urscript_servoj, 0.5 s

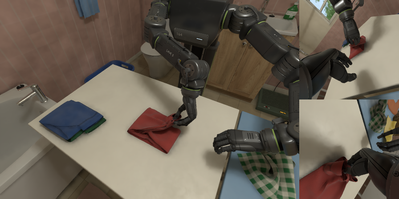R joints 88 -19 -98 47 72 -68 -28, 573 168 66, 44 -49 -75, 11 86 -50, 1, tips 13 33 105, 17 47 106, 4 46 105, -11 40 102, -23 41 92. L joints 70 53 -68 52 132 -76 -86, 595 345 77, 12 -28 -95, -27 91 -31, 26, tips 12 -19 105, 18 -58 105, 3 -59 105, -11 -59 102, -23 -61 91. Torso joints 639. Base. Camera 923 292 540, -57 -41 -71, -57 82 -2
servoj([1.5383, -0.3342, -1.7084, 0.8248, 1.2647, -1.1783, -0.4872]) # right
rq_move(252) # right
set_thumb([0.013, 0.033, 0.105]) # right
set_index([0.017, 0.047, 0.106]) # right
set_middle([0.004, 0.046, 0.105]) # right
set_ring([-0.011, 0.040, 0.102]) # right
set_little([-0.023, 0.041, 0.092]) # right
servoj([1.2220, 0.9268, -1.1850, 0.9024, 2.2963, -1.3238, -1.5052]) # left
rq_move(172) # left
set_thumb([0.012, -0.019, 0.105]) # left
set_index([0.018, -0.058, 0.105]) # left
set_middle([0.003, -0.059, 0.105]) # left
set_ring([-0.011, -0.059, 0.102]) # left
set_little([-0.023, -0.061, 0.091]) # left
set_torso([0.639])
set_base([0.000, 0.000, 0.0000])

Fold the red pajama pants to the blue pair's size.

servoj([1.4736, -0.3670, -1.6718, 0.7652, 1.1901, -1.1715, -0.5092]) # right
rq_move(255) # right
set_thumb([0.015, 0.055, 0.097]) # right
set_index([0.017, 0.036, 0.102]) # right
set_middle([0.004, 0.040, 0.103]) # right
servoj([1.2239, 0.9274, -1.1848, 0.9030, 2.2964, -1.3251, -1.5033]) # left
set_thumb([0.013, -0.019, 0.104]) # left
set_index([0.018, -0.059, 0.105]) # left
set_little([-0.023, -0.060, 0.092]) # left
set_torso([0.638])
set_base([0.000, 0.000, -0.0002])
